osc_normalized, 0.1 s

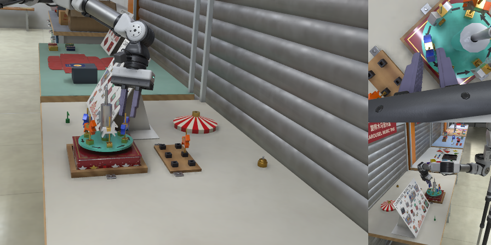R 700 -68 145, -20 -37 -91, -88 47 0, 21. Base. Camera 496 -1214 509, 29 90 -31, 96 -28 7

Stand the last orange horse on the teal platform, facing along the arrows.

[0.005, 0.008, 0.105, 0.000, 0.000, 0.000, 0.42, 0.000, 0.000, 0.000]
